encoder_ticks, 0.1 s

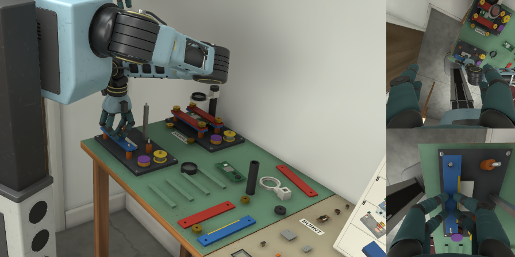R joints 68 19 -104 111 -118 79 -61, 308 -5 63, 0 0 -100, 93 -38 0, 7, tips 19 -11 131, 19 12 131, -19 12 131, -19 -11 131. L joints 128 36 -97 104 -57 97 -22, 398 108 439, 0 0 -100, 0 -100 0, 112, tips 19 66 131, 19 -66 131, -19 -66 131, -19 66 131. Torso joints 755. Base. Camera -737 -825 759, 79 42 -45, 50 -86 8
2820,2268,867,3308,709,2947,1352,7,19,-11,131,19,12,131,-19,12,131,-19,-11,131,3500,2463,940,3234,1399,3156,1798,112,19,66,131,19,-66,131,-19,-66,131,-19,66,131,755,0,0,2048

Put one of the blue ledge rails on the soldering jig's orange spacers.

2814,2265,861,3297,702,2939,1349,0,19,4,124,19,-12,119,-19,-12,119,-19,13,118,3500,2463,940,3234,1398,3156,1798,112,19,66,131,19,-66,131,-19,-66,131,-19,66,131,756,0,0,2048
